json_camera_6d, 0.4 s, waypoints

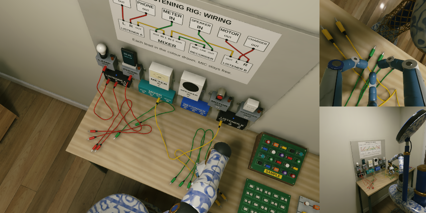R 177 335 1188, -23 65 72, -93 -37 5, 26, tips 0 -21 132, 18 10 132, -18 10 133. Base. Camera 1282, 1 -38 -93
{"arm": {"position": [0.177, 0.335, 1.188], "rotation": [-0.301, 0.661, -0.687, -0.926, -0.374, 0.046], "gripper": 0.026, "thumb": [0.000, -0.021, 0.132], "index": [0.018, 0.010, 0.132], "middle": [-0.018, 0.010, 0.133]}, "base": [0.000, 0.000, 0.000]}

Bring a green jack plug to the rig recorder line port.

{"arm": {"position": [0.188, 0.356, 1.201], "rotation": [-0.370, 0.645, -0.669, -0.854, -0.519, -0.028], "gripper": 0.026, "thumb": [0.000, -0.020, 0.132], "index": [0.018, 0.010, 0.132], "middle": [-0.018, 0.010, 0.133]}, "base": [0.000, 0.000, 0.000]}
